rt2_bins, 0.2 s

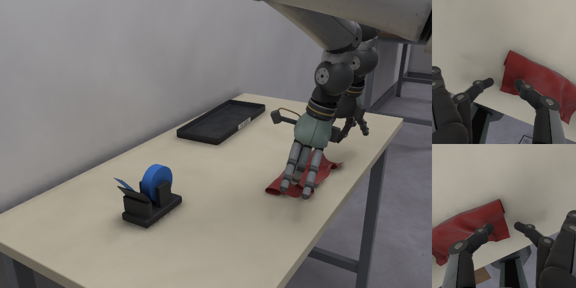R 493 -115 65, 27 -7 -96, -23 -97 0, 36, tips 0 -27 145, 23 103 129, 0 26 146, -23 102 129. L 455 107 63, 24 14 -96, 52 -86 0, 36, tips 0 28 145, 23 -102 129, 0 -26 146, -23 -102 129. Base. Camera -31 864 510, 64 -66 -39, -72 -69 -2

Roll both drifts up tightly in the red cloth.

0 133 125 129 134 150 88 181 128 128 128 128 128 128 128 128 128 128 128 128 133 133 129 116 148 168 181 128 128 128 128 128 128 128 128 128 128 128 128 128 128 128
